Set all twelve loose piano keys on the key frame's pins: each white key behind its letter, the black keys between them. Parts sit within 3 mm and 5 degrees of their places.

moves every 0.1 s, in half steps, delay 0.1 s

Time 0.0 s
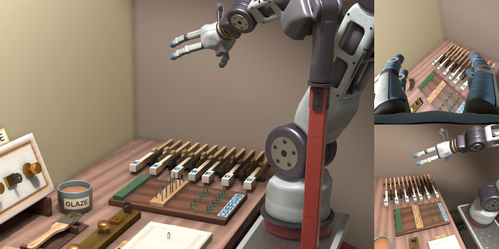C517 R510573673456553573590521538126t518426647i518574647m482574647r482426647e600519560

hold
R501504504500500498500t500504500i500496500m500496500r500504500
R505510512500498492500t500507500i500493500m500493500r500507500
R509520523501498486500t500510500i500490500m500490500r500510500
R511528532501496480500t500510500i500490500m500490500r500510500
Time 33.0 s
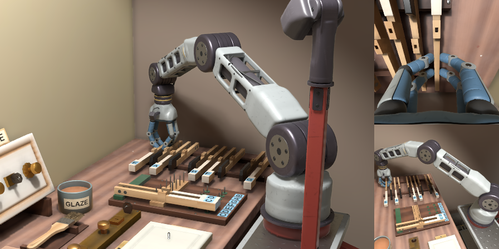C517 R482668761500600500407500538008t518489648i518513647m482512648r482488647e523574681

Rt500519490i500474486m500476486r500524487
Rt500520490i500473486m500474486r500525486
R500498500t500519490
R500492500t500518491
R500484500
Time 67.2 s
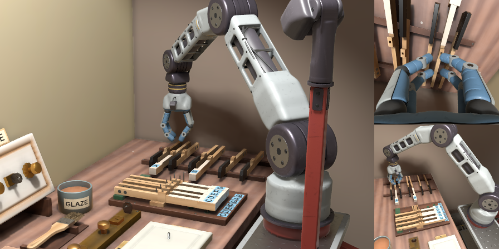C517 R495655745500600500402500521013t519485647i518514646m482514647r482486646e532549669

R514530559500532500500
R510530544500524500500
R505522522
R500514508502504500500
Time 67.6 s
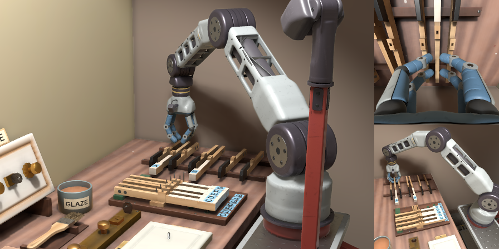C517 R498661754500600499407500538013t519485647i518514646m482514647r482486646e532557676

R500506500
R500504500
hold
hold
hold
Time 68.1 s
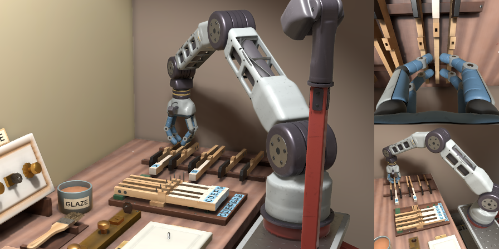C517 R498662754500600500407500538013t519485647i518514646m482514647r482486646e532558676

R500512500
R500524502
R498528501
R500524500
R500518500
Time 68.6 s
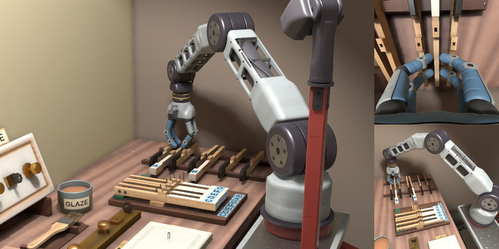C517 R497666755500600500407500538013t519485647i518514646m482514647r482486646e531560677

R500512500
R500506500
hold
R500502500
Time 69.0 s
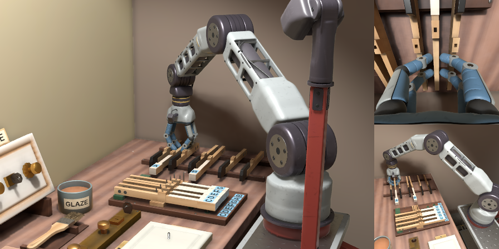C517 R497668755500600500407500538013t519485647i518514646m482514647r482486646e531561678

hold
hold
Rt500504500i500497500m500497500r500503500
Rt500505500i500496500m500495500r500504500
Rt500505500i500496500r500505500
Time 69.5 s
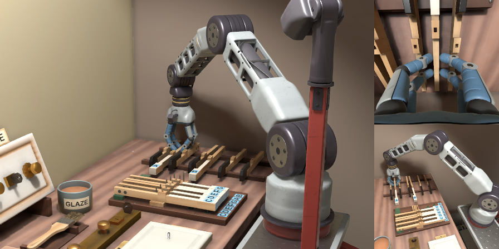C517 R497669755500600500407500538009t519488647i518513647m482513647r482487647e531561678

Rt500500499i500501500m500499500r500502500
Rt500507497i500490496m500490496r500509496
Rt500514493i500480490m500480490r500519490
Rt500519491i500473486m500473485r500525486
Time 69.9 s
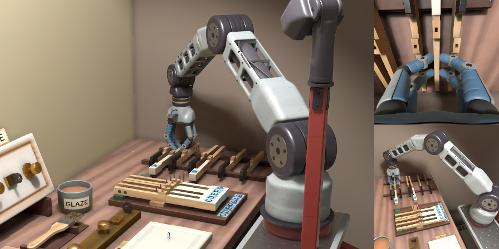C517 R497669755500600500407500538007t519489646i518512646m482512647r482488646e531561678

hold
R500496500t500517492i500475487m500475487
R500490500
R500478500r500524488
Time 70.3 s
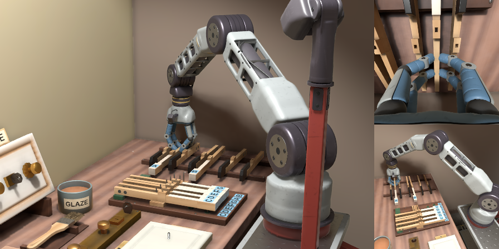C517 R497668754500600500407500538005t519490646i518511646m482511646r482489646e531561678

R500464500
R498452493500496500500
R495444478498488500500
R493446461498478500500
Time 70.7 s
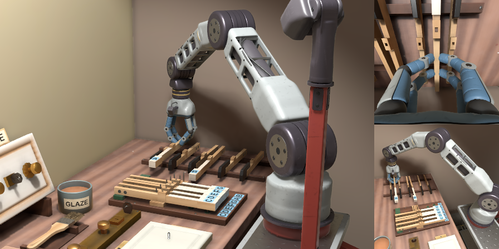C517 R497661754500600500407500536005t519490646i518511646m482511646r482489646e532557676

R491456446500468500500
R487468437500462500500
R486478433500460500500
R486488431498460500500
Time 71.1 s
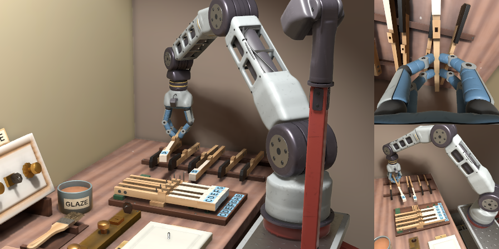C517 R495652743500600500401500514005t519490646i518511646m482511646r482489646e532547668

R486494431498460500500
R484498430498460500500
R486500431500460500500
R486500431500458500500
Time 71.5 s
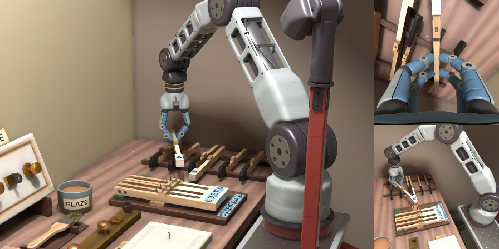C517 R492651728500600500401500486005t519490646i518511646m482511646r482489646e532539659

R486500431498458500500
R486500431498460500500
R486500433498460500500
R486500433498460500500
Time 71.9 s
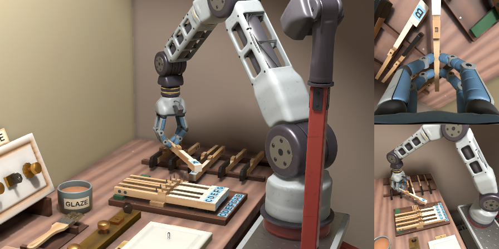C517 R489651712500600500411500454005t519490646i518511646m482511646r482489646e531532649

R486500433498460500500
R484498430500460500500
R484500430500458500500
R486500431500458500500
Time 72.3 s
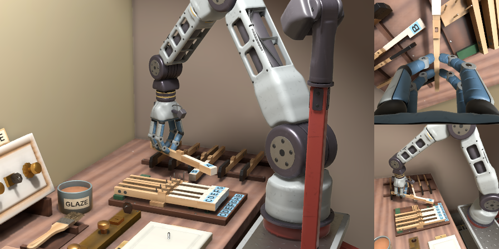C517 R486651698501600500428500431005t519490646i518511646m482511646r482489646e531527641

R486502431498460500500
R486504433498460500500
R486508433498460500500
R488508441500466500500
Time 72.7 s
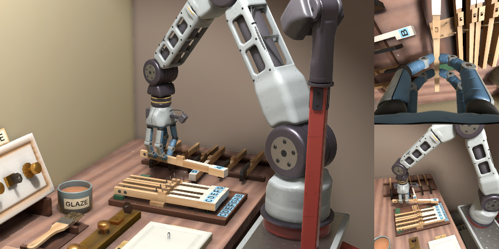C517 R483652684501600500451500413005t519490646i518511646m482511646r482489646e530524634

R491510452500474500500
R495510470498482500500
R497508487
R499506498
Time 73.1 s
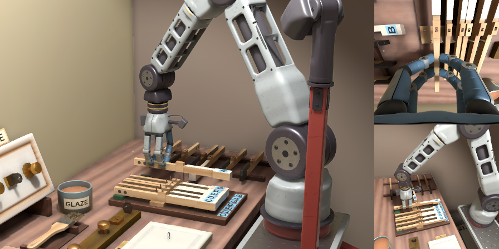C517 R481654678501600499463500407005t519490646i518511646m482511646r482489646e529523631

R500506500
hold
hold
hold
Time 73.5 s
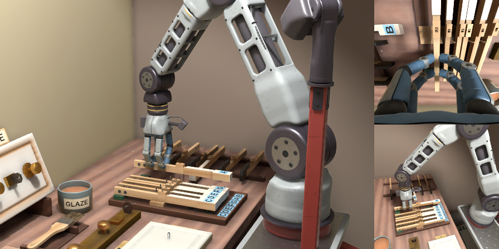C517 R481655677501600499463500407005t519490646i518511646m482511646r482489646e529524632

hold
R500502502
R500506502
R500508500
R502506499
R500506500
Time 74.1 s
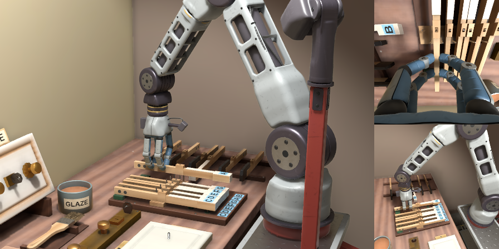C517 R482656677501600499463500407005t519490646i518511646m482511646r482489646e528524632

R500508500
R500512500
R500512500
R500512500502500500500
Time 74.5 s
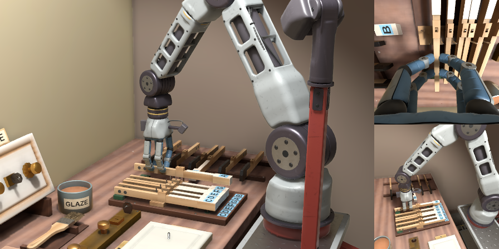C517 R482658678501600499463500407005t519490646i518511646m482511646r482489646e527525633

R500510500501500502500
R502512500
R502512500500500502500
R500512498501500502500
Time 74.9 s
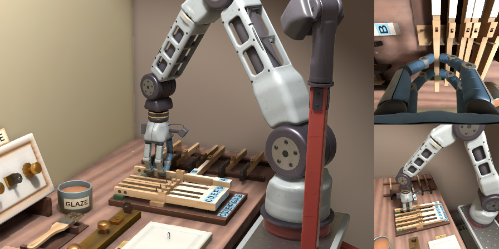C517 R482660678500600500463500407005t519490646i518511646m482511646r482489646e527526634

R500512498
R500512500501498502500
hold
R502502500
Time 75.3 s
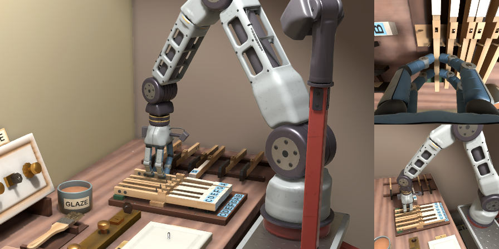C517 R482663678498600501464500407005t519490646i518511646m482511646r482489646e526526635

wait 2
Rt500513494i500479490m500480490r500519491
Rt500505498i500492497m500492497r500508497
Rt500499500i500500501m500500501r500500501
Ri500501500m500501500r500499500
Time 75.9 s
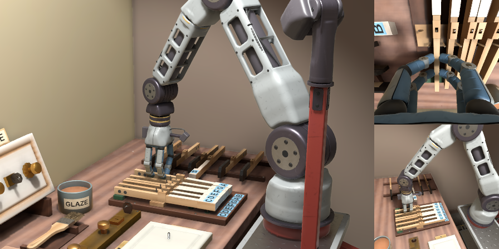C517 R482663678498600501464500407006t519490646i518512646m482511646r482489646e526526635

Rt500499500
Ri500500499m500500499r500500499
Rt500498499i500502499m500502499r500498499
Rt500498499
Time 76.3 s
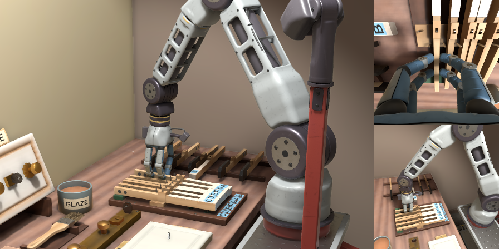C517 R482663678498600501464500407010t519488647i518514646m482513647r482487646e526526635

Rm500502500
Rt500498500r500499500
Rt500499501i500501501r500499501
Rt500499501m500501501
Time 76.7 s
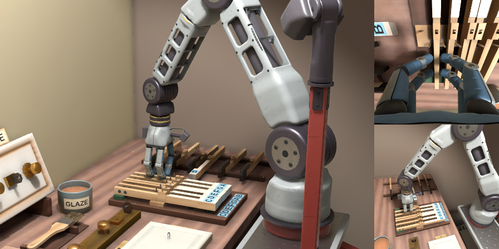C517 R482663678498600501464500407014t519485646i518515646m482515646r482485646e526526635

Rr500499501
Rm500501500
hold
Rt500501500i500499500m500499500r500501500
R500490500m500499500
R500480500500502500500
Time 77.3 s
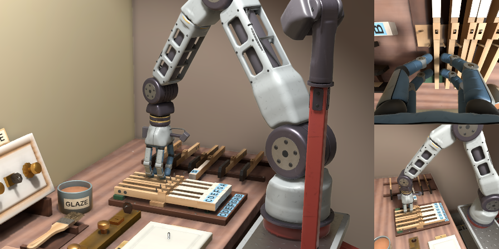C517 R482663678498600501464500407015t519485647i518516647m482515647r482484647e526526635

R506468510500508500500i500499500r500501500
R515466522500516500500
R528466538500526500500
R535474548500534500500
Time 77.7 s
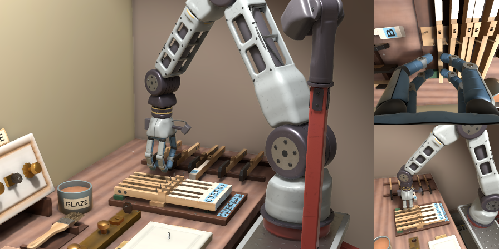C517 R484656680498600501457500410013t519485647i518515647m482515647r482485647e529524633

R540486555498538500500
R541494558500540500500
R541500558500542498500
R542500556500542498500
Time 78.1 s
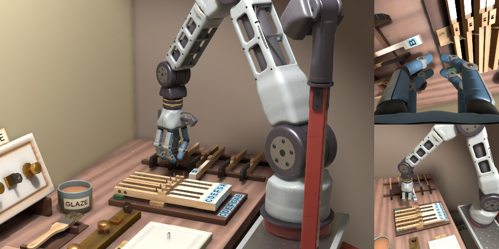C517 R492654692498600501434499425013t519485647i518514647m482515647r482486647e534524637

R541502558500540498500
R541500558500540500500
R541500558500540500500
R541500558500542500500
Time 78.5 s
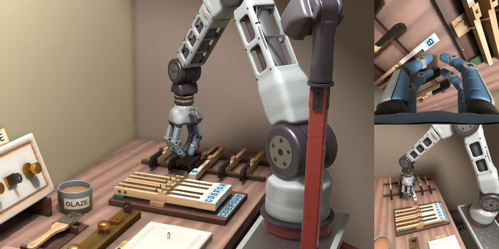C517 R501654703499600501415500447013t519485647i518514647m482515647r482486647e537526643

R541500558500540500500
R541500558500540500500
R541500558500540500500
R541500558500542498500
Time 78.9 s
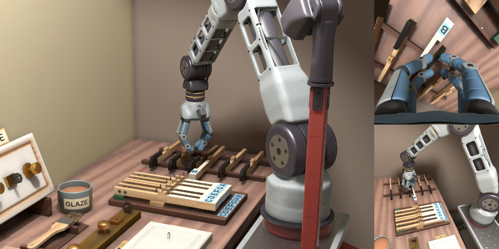C517 R509654715499600501404499473013t519485647i518514647m482515647r482486647e541528649

R541500558500542498500
R541502558500540500500
R541504558500540500500
R541508558500540500500
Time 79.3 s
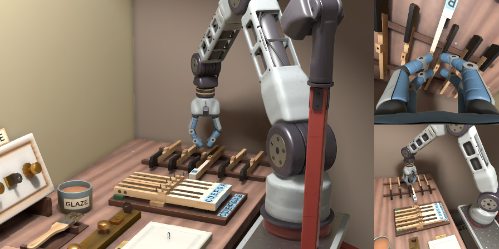C517 R518654727500600500400500502013t519485647i518514647m482515647r482486647e544532656

R539516557500540500500
R540522553500538500500
R532528545500532500500
R524528535500524500500
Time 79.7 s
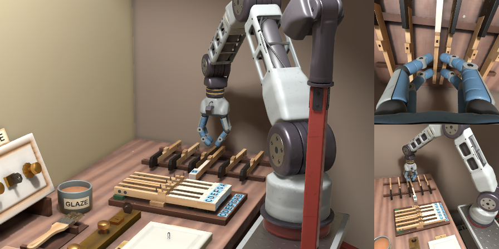C517 R526657738500600500404500529013t519485647i518514647m482515647r482486647e547537664

R512524519500514500500
R506514508
R500508500
R500504500
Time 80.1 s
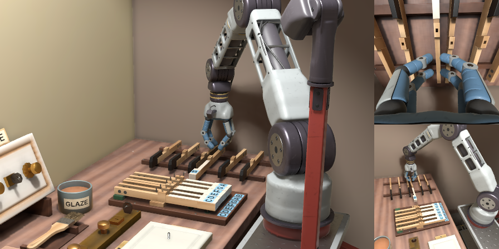C517 R528662742500600500407500538013t519485647i518514647m482515647r482486647e548542668

hold
hold
hold
R496512501500498500500
R493524502500494500500
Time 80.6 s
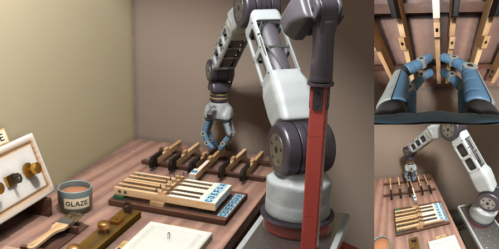C517 R528662742500600500407500537013t519485647i518514647m482515647r482486647e548542668

R493530502
R498524501
R500518500
R502512500
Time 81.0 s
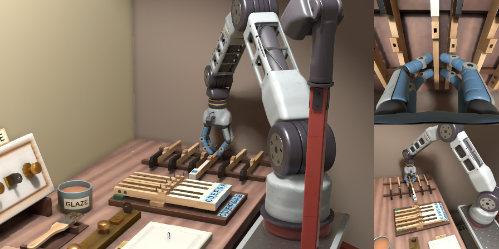C517 R527667742500600500406500535013t519485647i518514647m482515647r482486647e547544671

R500508500
R500504500
hold
hold
R500502500
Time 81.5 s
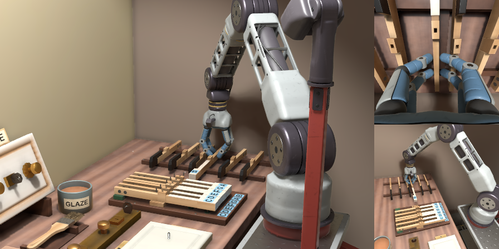C517 R527669742500600500406500535013t519485647i518514647m482515647r482486647e547545671

R500504500
hold
hold
hold
Rt500503500i500497500m500497500r500504500
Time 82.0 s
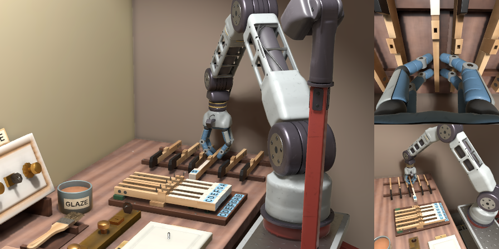C517 R527669742500600500406500535013t519485647i518514647m482515647r482486647e547545672

Rt500505500i500495500m500495500r500505500
Rt500505500i500495500m500495500r500505500
Rt500501499i500498499m500499499r500502499
Rt500507497i500489495m500489495r500511495
Rt500514493i500480490m500480490r500520490
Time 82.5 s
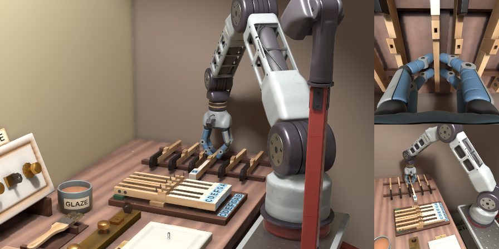C517 R527669742500600500406500535008t519488647i518513647m482513647r482488647e547545672

Rt500518491i500474486m500474486r500526486
Rm500475487
R500496500
R500490500
